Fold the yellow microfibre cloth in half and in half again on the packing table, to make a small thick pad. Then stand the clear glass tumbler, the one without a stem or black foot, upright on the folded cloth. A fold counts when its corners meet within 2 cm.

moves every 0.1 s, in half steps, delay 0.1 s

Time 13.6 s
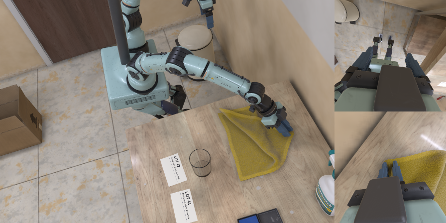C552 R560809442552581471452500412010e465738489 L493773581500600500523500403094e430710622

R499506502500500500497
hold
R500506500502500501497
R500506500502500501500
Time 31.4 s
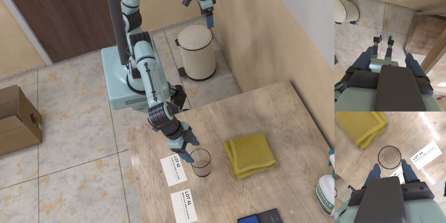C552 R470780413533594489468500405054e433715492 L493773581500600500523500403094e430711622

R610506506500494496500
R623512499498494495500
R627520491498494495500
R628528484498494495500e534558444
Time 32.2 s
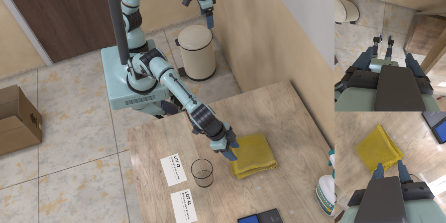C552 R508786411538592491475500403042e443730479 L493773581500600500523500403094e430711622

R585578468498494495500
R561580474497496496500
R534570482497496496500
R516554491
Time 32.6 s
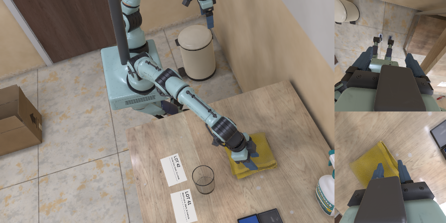C552 R523799406540591492479501402042e454749471 L493773581500600500523500403094e430711622

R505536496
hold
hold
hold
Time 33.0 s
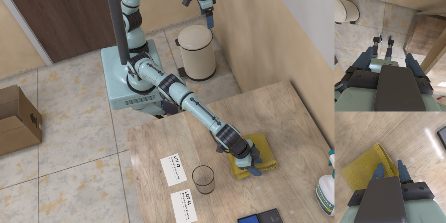C552 R525807405541591492480500402042e455753469 L493773581500600500523500403094e430711622

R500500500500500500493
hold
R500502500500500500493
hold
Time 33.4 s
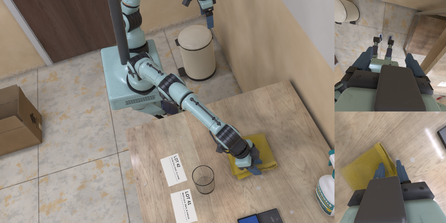C552 R525806405542591492480500402035e455753469 L493773581500600500523500403094e430711622

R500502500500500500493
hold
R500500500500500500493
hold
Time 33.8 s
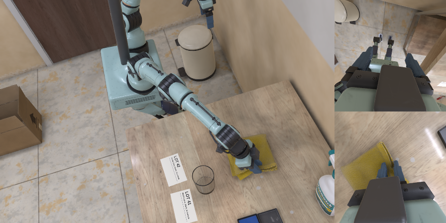C552 R525807405542591492480500402022e455753469 L493773581500600500523500403094e430711622

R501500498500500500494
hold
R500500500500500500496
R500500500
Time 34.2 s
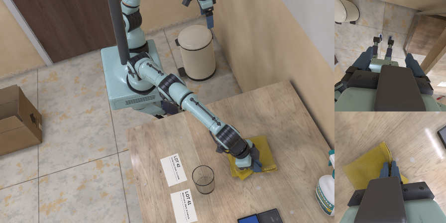C552 R525807405542591492480500402011e455753469 L493773581500600500523500403094e430711622

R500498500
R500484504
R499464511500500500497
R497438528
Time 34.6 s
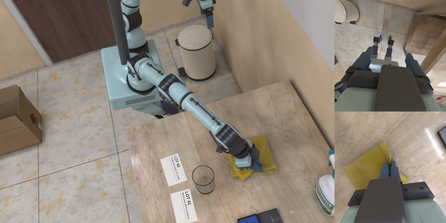C552 R525806405542591492480500402009e455753469 L493773581500600500523500403094e430711622

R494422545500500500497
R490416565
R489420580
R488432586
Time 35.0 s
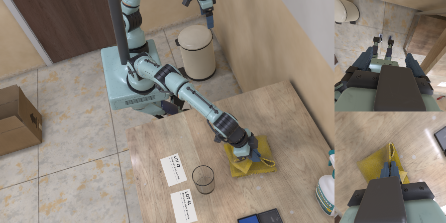C552 R525794412542590492480500402009e452741474 L493773581500600500523500403094e430711622

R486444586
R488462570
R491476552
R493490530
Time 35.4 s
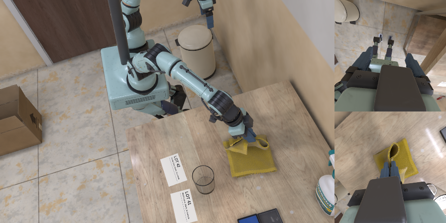C552 R522784426542590491480500402009e446726485 L493773581500600500523500403094e430711622

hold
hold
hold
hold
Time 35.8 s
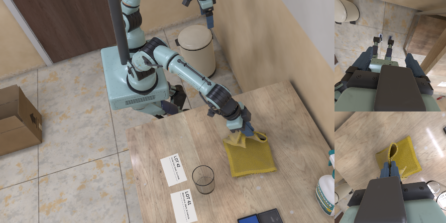C552 R522783430542591492480500402009e445723488 L493773581500600500523500403094e430711622

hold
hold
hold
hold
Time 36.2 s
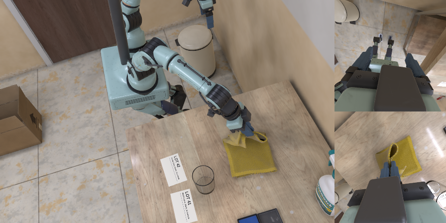C552 R522783430542591492480500402009e445723488 L493773581500600500523500403094e430711622

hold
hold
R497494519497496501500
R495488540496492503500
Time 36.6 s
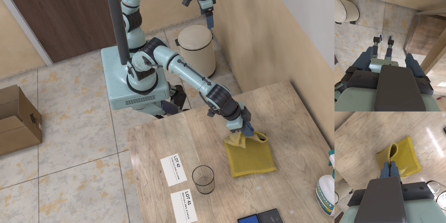C552 R522783430542591492480500402009e445723488 L493773581500600500523500403094e430711622

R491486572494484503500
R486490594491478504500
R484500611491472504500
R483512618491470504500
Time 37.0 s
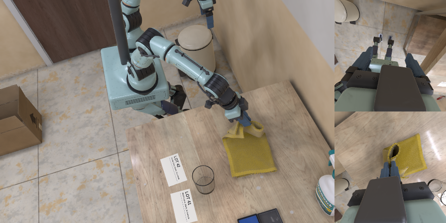C552 R520781442541591492490496401008e442717495 L493773581500600500523500403094e430711622

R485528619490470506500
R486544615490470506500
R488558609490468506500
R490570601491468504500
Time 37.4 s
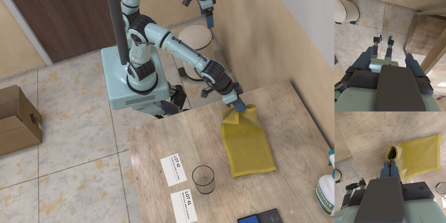C552 R517786462539592493508489401008e436710506 L493773581500600500523500403094e430711622

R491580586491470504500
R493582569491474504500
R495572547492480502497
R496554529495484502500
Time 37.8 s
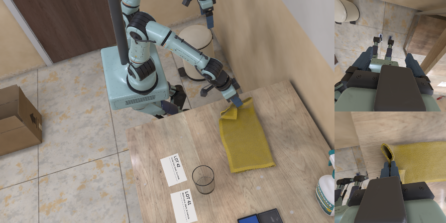C552 R516799476538592495525484404008e435708509 L493773581500600500523500403094e430711622

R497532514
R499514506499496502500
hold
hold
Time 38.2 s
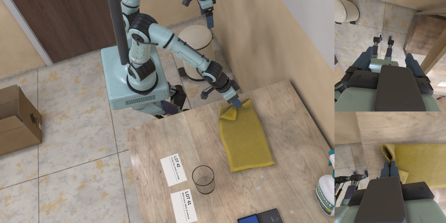C552 R516805479538592495530483406008e436709507 L493773581500600500523500403094e430711622

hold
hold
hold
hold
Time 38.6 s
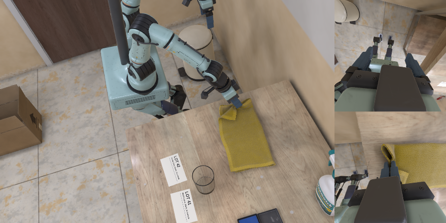C552 R516805479537593495530483406008e436709507 L493773581500600500523500403094e430711622

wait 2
R498498504500500500533
R498494508
R499488511
R499482511
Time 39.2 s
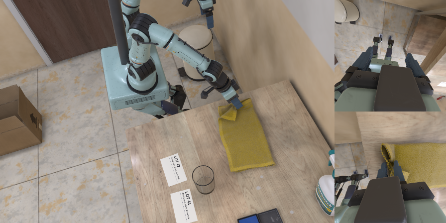C552 R515805480537593495530483406037e436709508 L493773581500600500523500403094e430711622

R500470509
R498464508
R499470506
R499484502
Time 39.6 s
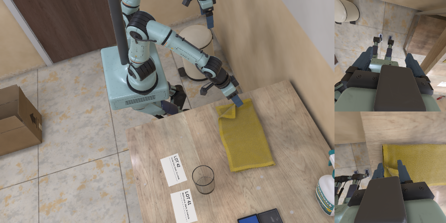C552 R515800481537593495530483406041e434708510 L493773581500600500523500403094e430711622

hold
hold
hold
hold
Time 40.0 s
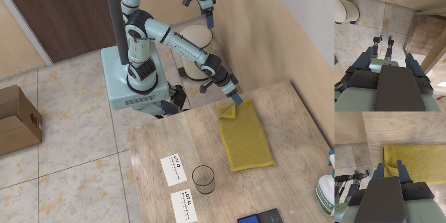C552 R515798482537593495530483406041e433707511 L493773581500600500523500403094e430711622

R502502483499496506500
R505502462498492512500
R508502430499486522500
R511502406498482529500
R514502392498480533500
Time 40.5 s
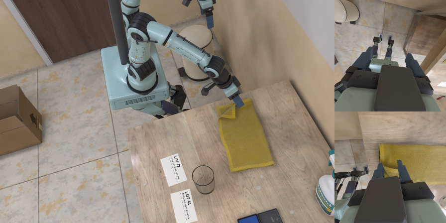C552 R516798476532595496535484408041e436709507 L493773581500600500523500403094e430711622

R513506394498480533500e560566416
R508516416497486528500e548562430
R503528443497490519500e533548450
R499538472
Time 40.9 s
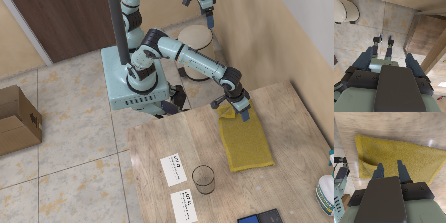C552 R518799459513599498548492412041e447720494 L493773581500600500523500403094e430710622

R494544490
R489538503500500500500
R484528514
R478514520
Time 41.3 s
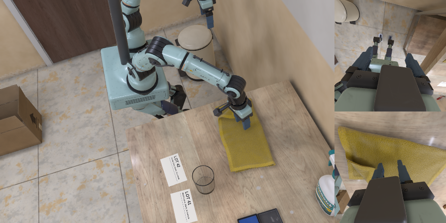C552 R517806456509600497550493414041e449723490 L493773581500600500523500403094e430711622

R475506525
R469502533
R463500539
R458498541
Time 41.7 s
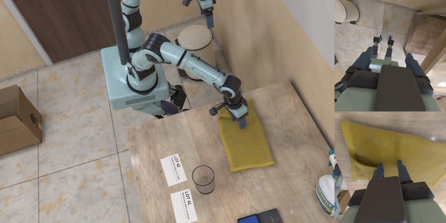C552 R513808460510600497550493414041e446720493 L493773581500600500523500403094e430711622

R457498543
R456500545
R456500545
R456500545
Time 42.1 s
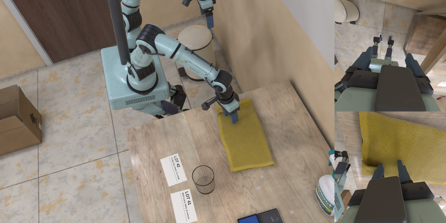C552 R506808467510599497550493413041e442714499 L493773581500600500523500403094e430711622

R457500543
R461500540
R466500534
R477500522
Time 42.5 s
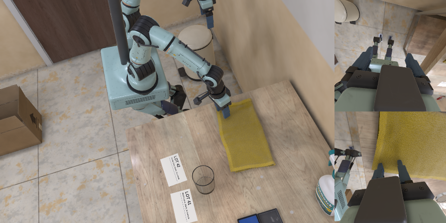C552 R498808474510599497550493414041e437710506 L493773581500600500523500403094e430711622

hold
hold
hold
R505486503501506498505
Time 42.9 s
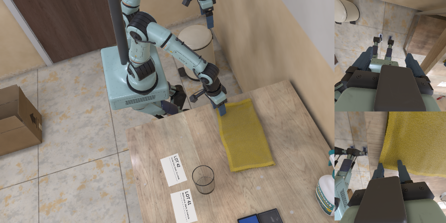C552 R496808477510599497550493413041e435708509 L493773581500600500523500403094e430711622

R515472506502512496500
R535462514502522492500
R554462522504528488500
R572478527505534487500
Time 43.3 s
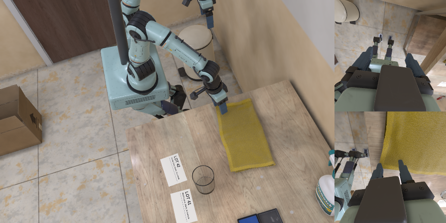C552 R498805478511599497544493411046e434708510 L493773581500600500523500403094e430711622

R577500530506536485500
R564528525505532487500
R543546516504528488500
R520548509
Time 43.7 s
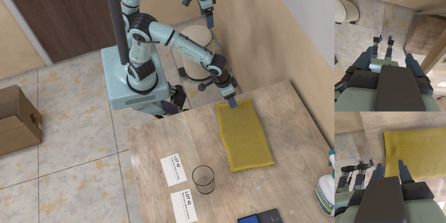C552 R510803483519598497525492403046e437709507 L493773581500600500523500403094e430711622

R507540504502508496500
R502524501
hold
hold
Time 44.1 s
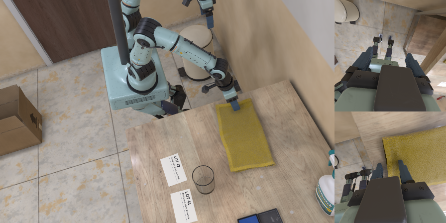C552 R513810484522598497517493402046e440712504 L493773581500600500523500403094e430711622

hold
R500504500502500501493
hold
R499504502502500501493
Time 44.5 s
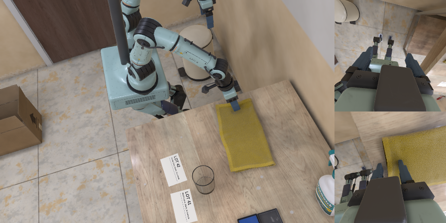C552 R513810483522598496517492402039e440712504 L493773581500600500523500403094e430710622

hold
R499506502500500500493
hold
R499506502502500501493
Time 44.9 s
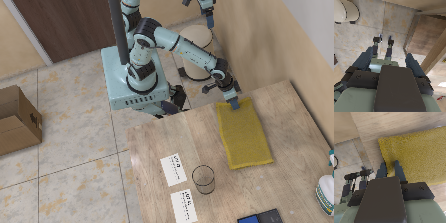C552 R513810483522598496517492402026e440712504 L493773581500600500523500403094e430711622

hold
R497506501502500501493
hold
R497506501502500501495
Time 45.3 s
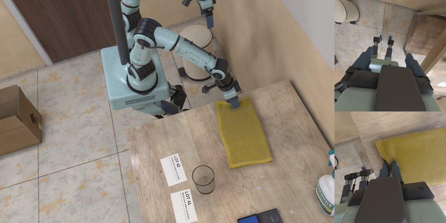C552 R513810483522597496517492402014e440712504 L493773581500600500523500403094e430711622

hold
R499506502502500501497
hold
R497502501502500501497
